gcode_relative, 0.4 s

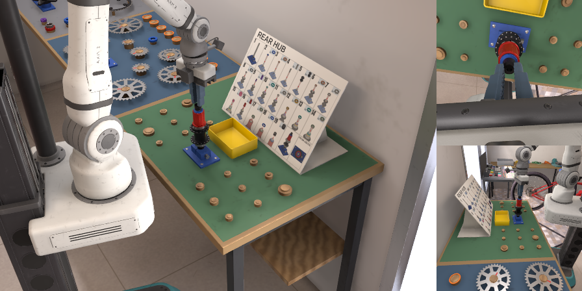R 356 183 205, 0 0 -100, 53 -85 0, 13. Camera 106 -1068 1023, 19 77 -61, 97 -26 -3

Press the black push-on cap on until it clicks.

G91 G1 X0.1 Y0.1 Z-12.3
